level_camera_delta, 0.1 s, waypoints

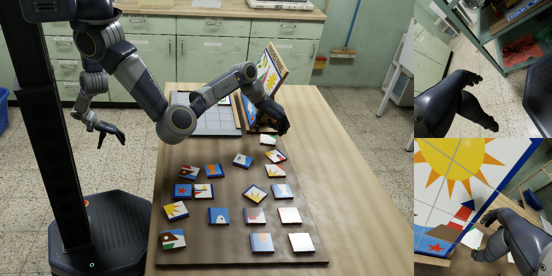R 249 656 967, 0 100 0, 99 0 -15, 64, tips 15 8 124, 24 86 125, 6 86 126, -10 40 66, -21 39 60. L -427 1035 1337, 0 100 0, -93 0 -37, 96, tips 15 12 123, 21 -106 124, 4 -106 125, -13 -107 122, -28 -104 102. Base. Camera 1541, 3 59 81, 100 -5 0

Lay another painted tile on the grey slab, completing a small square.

R503504502500499499501t500501500i500501500m500500500r500500500l499500500 L500500500500500500500 B500501500
